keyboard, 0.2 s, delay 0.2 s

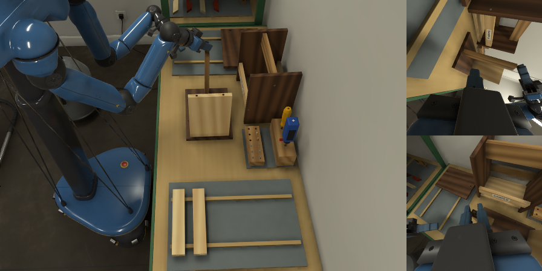R 17 988 1186, 60 65 46, 60 0 -80, 16. L -99 1134 1344, 61 35 -72, 22 -94 -26, 0. Base. Camera 1278, 0 80 59, 100 0 0

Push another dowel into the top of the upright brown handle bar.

R> r8 z5
